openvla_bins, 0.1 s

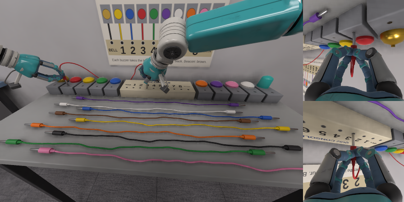R -15 -95 455, -31 23 92, -85 -51 -15, 4, tips 0 -3 119, 6 0 121, 0 14 121, -15 0 121. L -404 -110 479, 48 22 85, -84 40 38, 5, tips 0 4 121, 6 0 121, 0 -14 121, -15 0 121. Base. Head 0 35. Camera 278, 0 -82 -57

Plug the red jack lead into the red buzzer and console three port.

128 130 130 128 128 128 0 128 128 128 128 128 128 128 128 128 128 128 128 128 130 129 128 128 128 0 128 128 128 128 128 128 128 128 128 128 128 128 128 128 128 128 128
